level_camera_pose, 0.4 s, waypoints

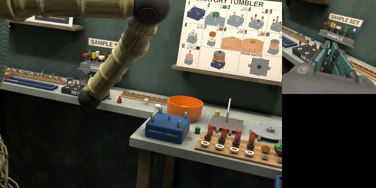R -172 441 1538, -8 1 100, 100 1 8, 9. Camera 520, 2 30 95, 100 -8 0
R457610634492501600600501508009

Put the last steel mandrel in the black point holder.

R458609631492501600600501508024
